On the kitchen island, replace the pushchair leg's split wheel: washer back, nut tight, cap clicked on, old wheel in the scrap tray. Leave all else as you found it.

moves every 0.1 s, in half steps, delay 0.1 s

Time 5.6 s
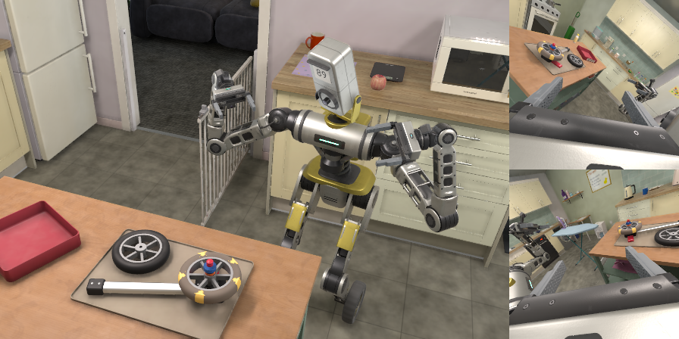C534 R490706643532515406406513470110e469770696 L592693570402518493486459590110e658753563

R500462500e500462500 L500462500e500462500
R500462500e500462500 L500462500e500464500
R500462500e500462500 L500462500e500462500
R500462500e500462500 L500462500e500462500
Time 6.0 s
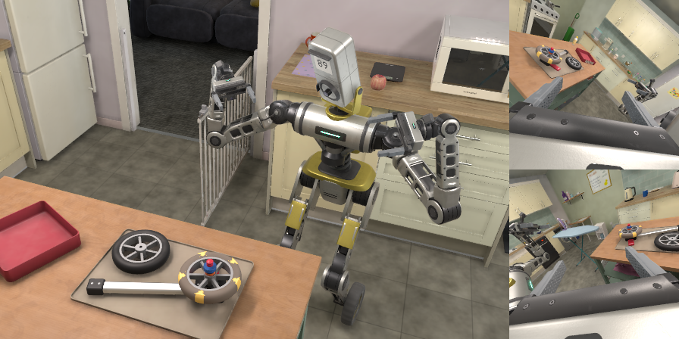C534 R490698643532515406406513470110e469762695 L592684570402518493486459590110e658745563

R500462500e500462500 L500464500e500464500
R500464500e501464498 L500466500e499466502
R500464500e501464498 L500464500e499464502
R500462500e501462498 L500462500e500462500
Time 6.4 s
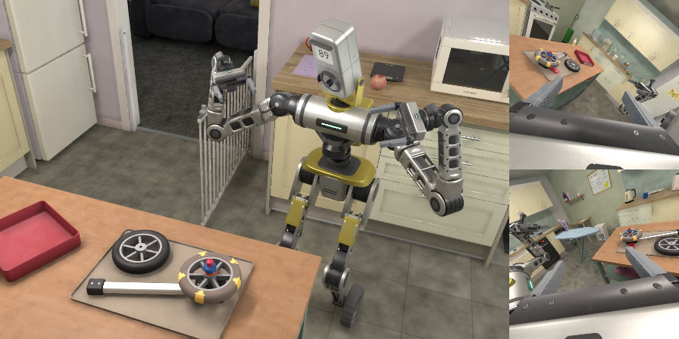C534 R490691642532515406406513470110e469756695 L592677570402518493486459590110e658739563

R500464500e503464499 L500464500e499464502
R500472500e508472496 L500472500e498472503
R500484500e506486494 L500484500
R500496500 L500494500
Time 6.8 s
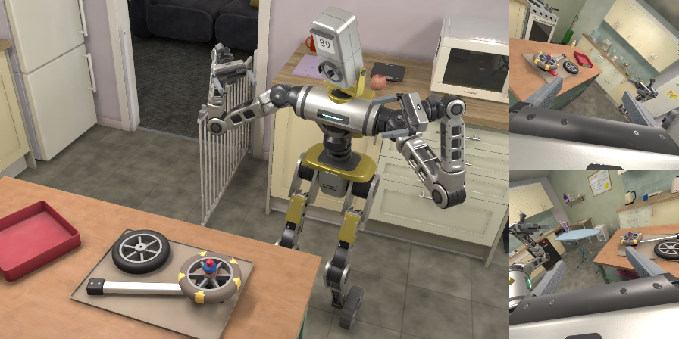C534 R490684643532515406406513470110e470748694 L592670570402518493486459590110e657731564

hold
hold
hold
hold
B500500498
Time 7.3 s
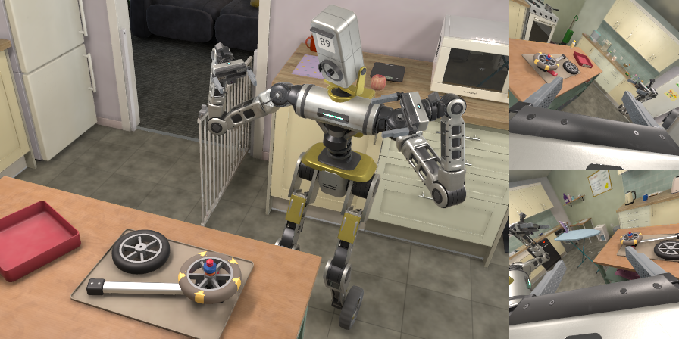C534 R490684643532515406406513470110e470748695 L592670570402518493486459590110e657731564

B500500492
B500500481
B500500470
R499500502 B500500459
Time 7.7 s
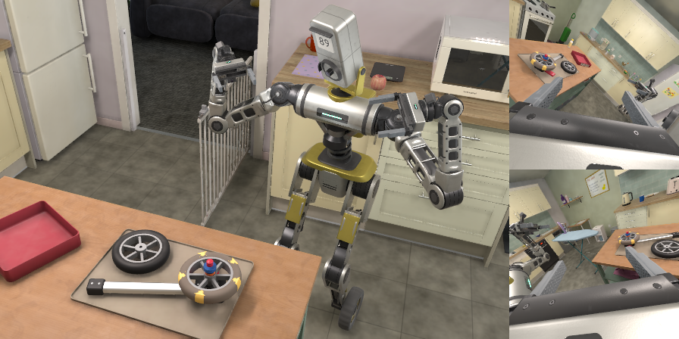C534 R489684648527515405404513475110e472748701 L587670570402518498491459591110e652731560

L497500501 B500500450
B500500442
B500500435
B500500429
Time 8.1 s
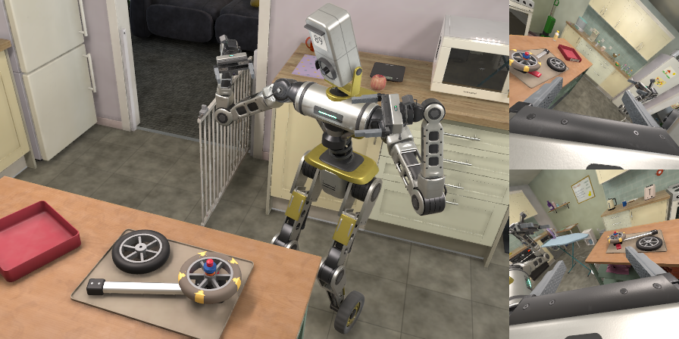C534 R487684665510515402401513492110e480748720 L570670571403518515507459591110e633731550

B500500425
R501500503 B500500423
B500500422
B500500423
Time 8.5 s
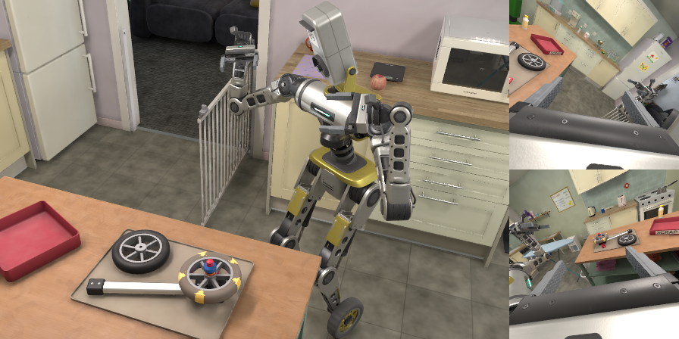C534 R489684686490515402402513512110e491748738 L551670577408518535525459588110e612731544

B500500425
B500500430
B500500436
R499498497 B500500443
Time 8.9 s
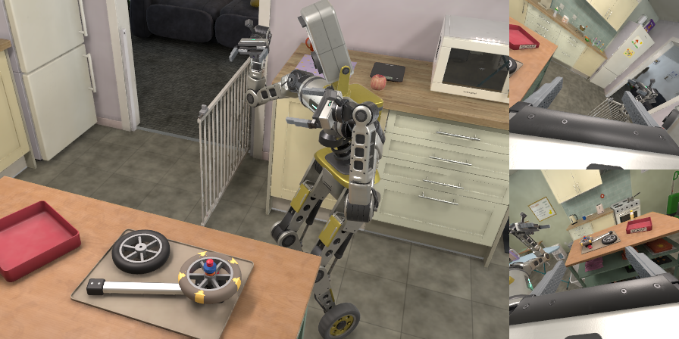C534 R496684707468515406407513533110e509748758 L532670587418518554544459580110e583731542

B500500451
B500500461
B500500471
L501500498 B500500482
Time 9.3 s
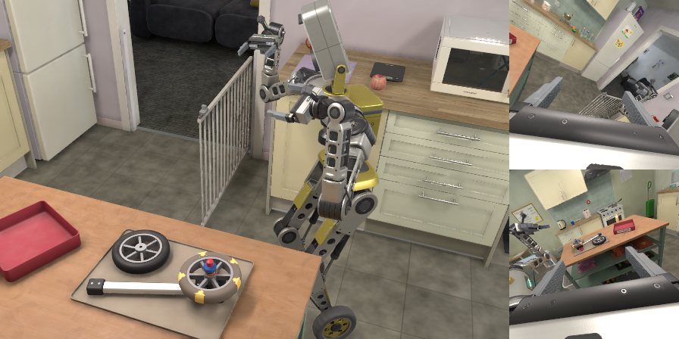C534 R503684720455515412413513547110e526748770 L521670596427518566555459573110e562731544

B501500493
R499500497 L501500498 B506500499
B515500500
R496502499 B526500500
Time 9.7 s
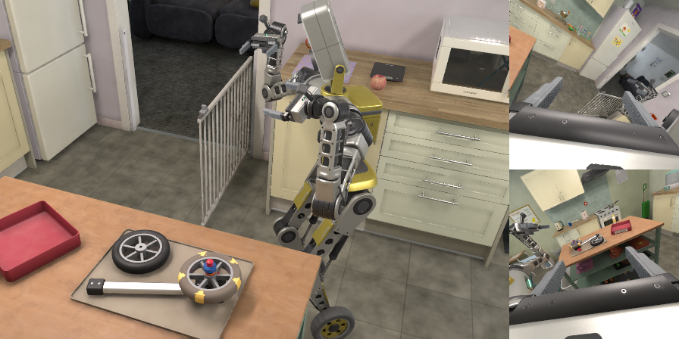C534 R502684720454515413413513548110e527748770 L519670596428518567556460572110e560731544

B536500500
B545500500
B553500499
B559500499
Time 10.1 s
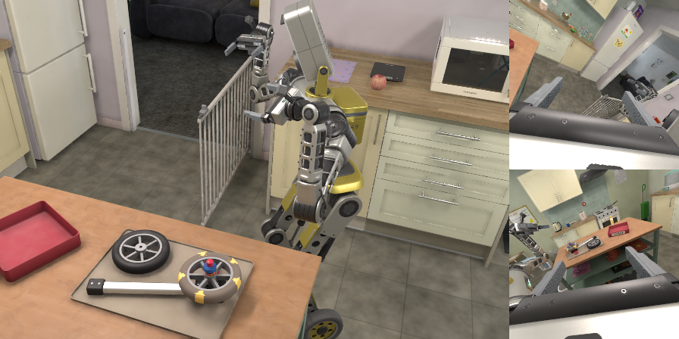C534 R483684715454515413413513548110e507748765 L499670591428518567556459572110e539731539

B563500499
B566500500
B566500500
B565500499
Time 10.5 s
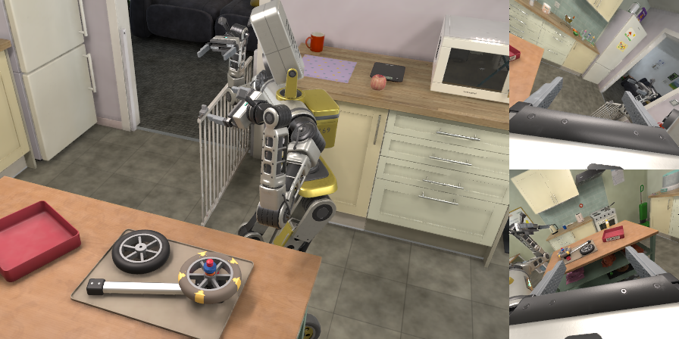C534 R455684708454515413413513548110e479748757 L471670584428518567556459572110e512731531

B562500499
B557500499
B550500500
B542500500
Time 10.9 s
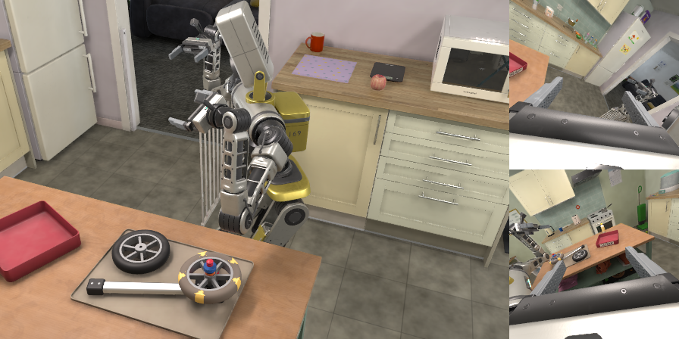C534 R430684701453515413414513548110e455748751 L446670577428518567557459572110e487731525

B534500500
B524500500
B513500500
B503500502
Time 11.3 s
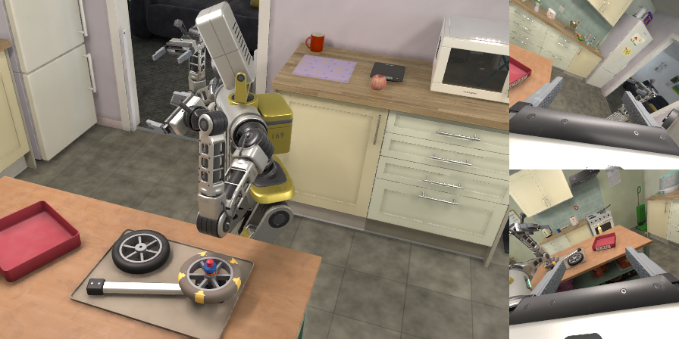C534 R419684698454515413413513548110e444748748 L435670574428518567557459572110e476731522

B499500508
B499500519
B500500530
R498500496 L499500497 B501500540
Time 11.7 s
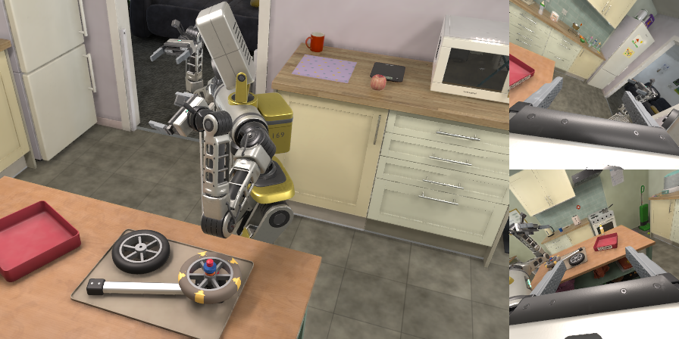C534 R418684695457515411412513545110e442748747 L439670572425518564554459574110e480731521

B501500549
L501500498 B501500558
B500500564
B500500570
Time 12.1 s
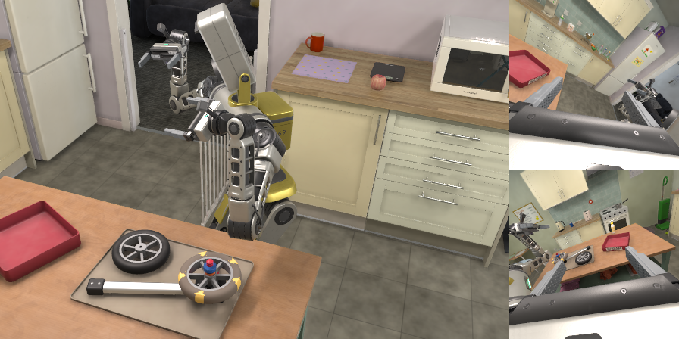C534 R410684678474515405405513528110e423748732 L453670561415518549539459582110e504731519

B500500574
B500500577
B500500579
R500500500 B500500579
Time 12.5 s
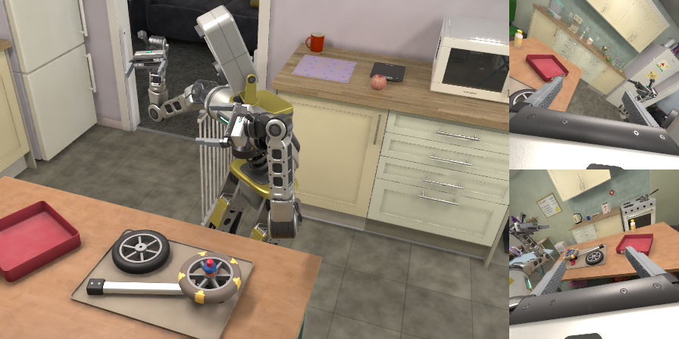C534 R405684658494515401401513508110e408748717 L471670552407518531522459589110e525731521

B500500577
L500500500 B500500573
B500500569
B500500563
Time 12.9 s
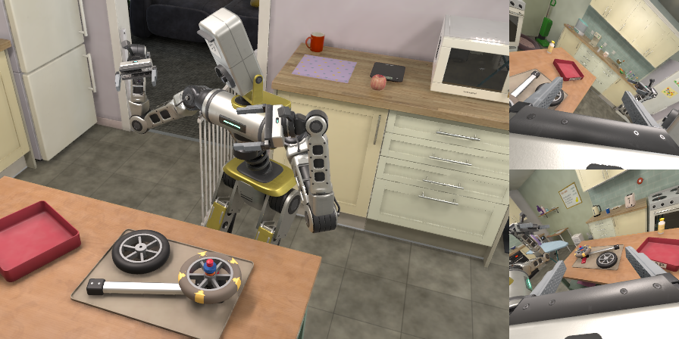C534 R404684633519515403402513483110e391748687 L495670547402518506498459591110e559731532

B500500556
B500500548
B500500539
B500500529
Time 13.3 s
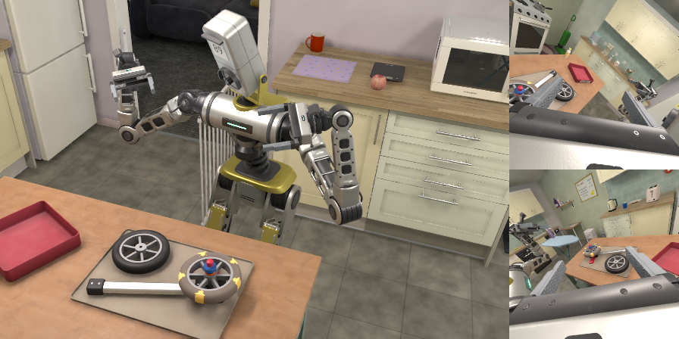C534 R406684619532515407406513469110e387748673 L508670547402518493486459590110e573731540

R499500502 B500500518
L497500501 B500500508
R499500502
hold
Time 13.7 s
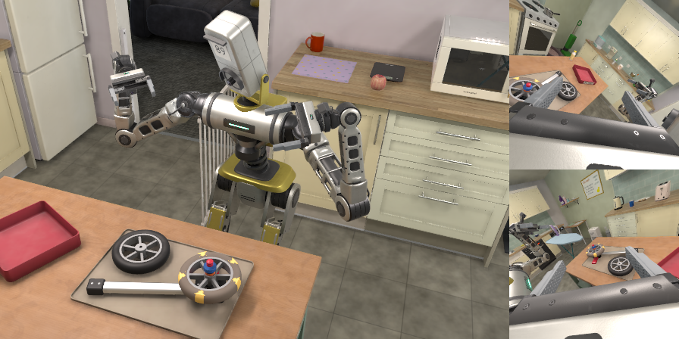C534 R408684615537515408407513465110e385748666 L513670547402518488482459590110e579731545

hold
hold
R507506486502500501460 L492514490501498496460
R515514467505498503460 L482530476499494490460
R524524439508498506460 L469552460499490483460
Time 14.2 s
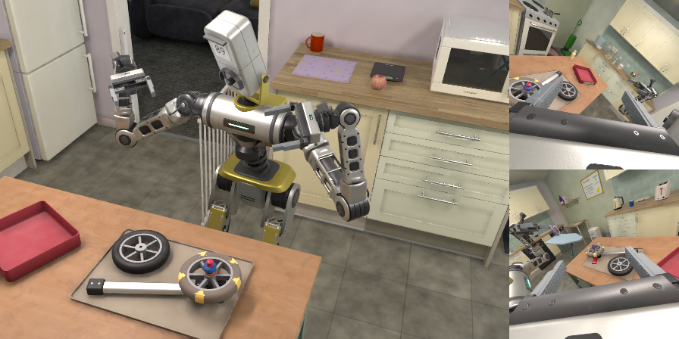C534 R408684614537515408407513465096e385748666 L512671547403519488481460589096e579731545

R533532418512496508460 L459570446501488477467
R538536410513496509460 L455580438502486472500
R541536407513496509471 L454582436500486471500e491508499
R541536407512496511500 L454582436500486471500
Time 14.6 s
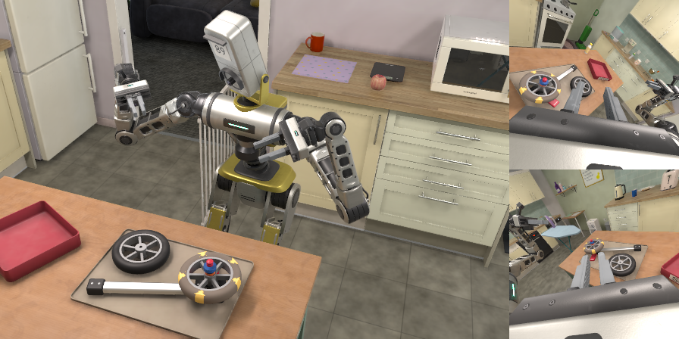C534 R415691598538525411408511464016e384745667 L504685536408535480467464587037e579734546

R538536407512496511500e467416517 L455580438500484471500
R532532420512498508500e469410513 L462568446499486476500
R524528435510500507500e477440480 L467556456501490481500
R523524441508498506500e487486433 L470552458501490481500
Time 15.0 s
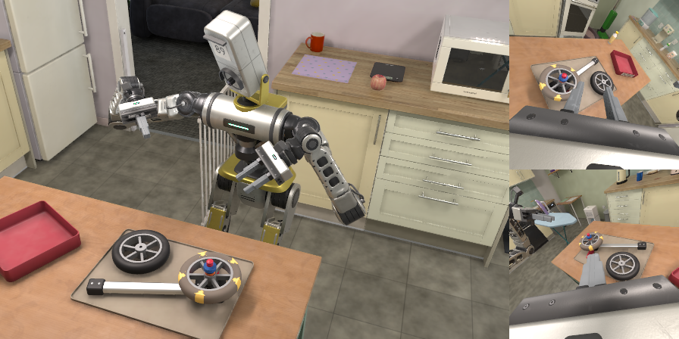C534 R423699577538538416408508462000e376726668 L493704522421554470450473582037e575735544

R529526428508496506500e495510396 L466562451500488478500
R534532412512496508500e505514374 L458572443501486474500
R539536406513498509500 L456580440500486471500
R542538405512498511500 L456580437499486473500
